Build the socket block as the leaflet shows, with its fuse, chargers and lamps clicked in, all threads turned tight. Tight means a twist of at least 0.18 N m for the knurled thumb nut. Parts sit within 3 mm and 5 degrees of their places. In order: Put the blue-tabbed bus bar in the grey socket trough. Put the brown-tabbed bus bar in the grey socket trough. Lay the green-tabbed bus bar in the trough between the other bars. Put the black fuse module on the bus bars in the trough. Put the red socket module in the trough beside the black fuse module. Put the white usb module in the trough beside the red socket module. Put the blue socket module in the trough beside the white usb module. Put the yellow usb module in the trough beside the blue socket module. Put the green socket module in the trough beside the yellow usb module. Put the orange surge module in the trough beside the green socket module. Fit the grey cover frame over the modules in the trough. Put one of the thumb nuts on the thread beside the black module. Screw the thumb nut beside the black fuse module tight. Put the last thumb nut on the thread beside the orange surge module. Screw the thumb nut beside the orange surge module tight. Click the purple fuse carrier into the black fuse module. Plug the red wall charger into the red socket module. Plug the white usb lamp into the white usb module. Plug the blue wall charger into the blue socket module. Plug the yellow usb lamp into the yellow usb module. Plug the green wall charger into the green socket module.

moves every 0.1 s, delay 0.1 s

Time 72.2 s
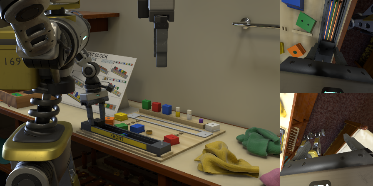C514 R509539458500600500499500400110e450503423 L456636651510599490432500427050e410522665

L500492500
L500489500
L501489499
L507490497
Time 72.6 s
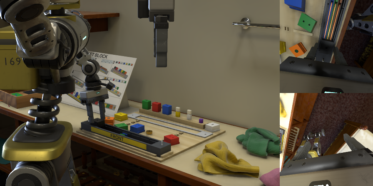C514 R509539458500600500499500400110e450503423 L456633651510599490432500427050e409520664

L515493494499501500500
L529496487499503499500
L542498482499505498500e523520516
L550499480498505498500e531527518
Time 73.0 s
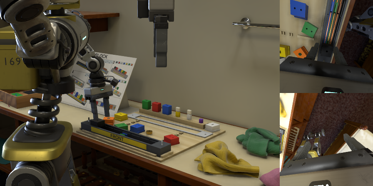C514 R509539458500600500499500400110e450503423 L463629648511599489430500429050e411521665

L552501479498505498500
L552503479498505498500
L552504479498505499500
L552504479498505498500
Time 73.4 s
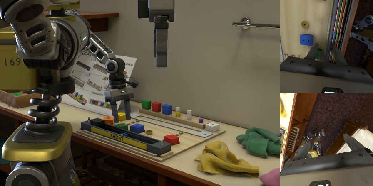C514 R509538458500600500499500400110e450503423 L485630639512598486425500434050e428532673

L551504479499505498500
L551505479499505498500
L551505478498505498500
L550505479498505498500e549511492
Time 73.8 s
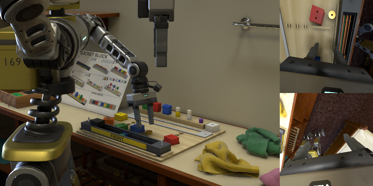C514 R509538458500600500499500400110e450503423 L508632629513598482420500440050e451540675

L546504481498504499500
L535503486499503499500
L521503491499502499500
L509502496
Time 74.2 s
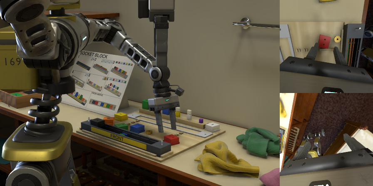C514 R509539458500600500499500400110e450503423 L527634621513597479416499445050e470545670

hold
hold
hold
hold
L500512501
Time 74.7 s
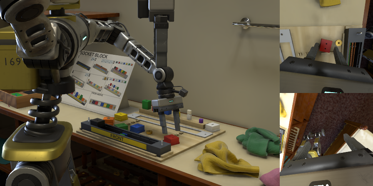C514 R509539458500600500499500400110e450503423 L529634620514597478416500446050e472545669

L500523501500501500500
L500521500
L500511500
L500504500
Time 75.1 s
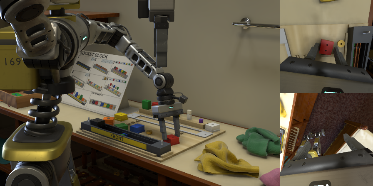C514 R509539458500600500499500400110e450503423 L530642620513597478415500447050e474548668

hold
hold
L500500500500500500483
hold
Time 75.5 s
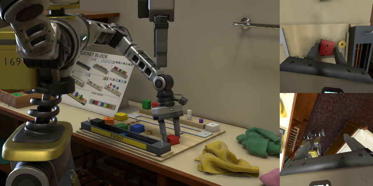C514 R509539458500600500499500400110e450503423 L530642620514597478415500447050e474548668

hold
hold
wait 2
L500493500
L499486500
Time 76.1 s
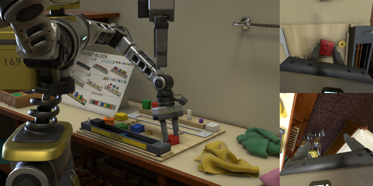C514 R509539458500600500499500400110e450503423 L529642620513597478415500447038e474548668

L494482502500499500500
L486481505500498500500
L474482509500497500500
L463485513500496500500
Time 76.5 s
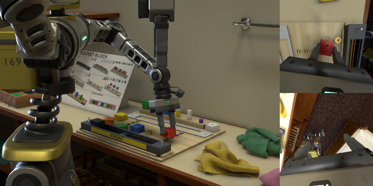C514 R509539458500600500499500400110e450503423 L525634622514597478416500445038e469545670

L457488515500495500500
L455490515500495500500
L455492515500495500500
L455493516500495500500
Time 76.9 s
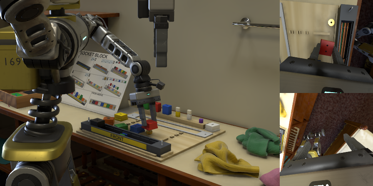C514 R509539458500600500499500400110e450503423 L507629628516597480421501439038e450540675

L454495516500495501500e451484495
L454496515500495501500e450483491
L455496515500495500500e452482486
L455497515500495500500e455478483
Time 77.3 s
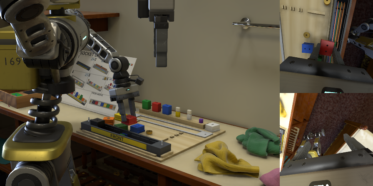C514 R509538458500600500499500400110e450503423 L487626635517597481426500433038e428532673

L456498515500495500500e461476481
L459498515500495501500e466478480
L469499511500496501500e477484484
L481499506
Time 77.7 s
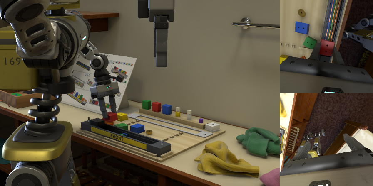C514 R509539458500600500499500400110e450503423 L467625642519597483432500427038e408521663

L492499503
L498500501
hold
hold
L501506500
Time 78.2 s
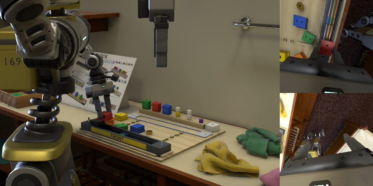C514 R509539458500600500499500400110e450503423 L465625643519597483432500427038e407519662

L501513500499499500500
L501517500
L500518500
L500516500
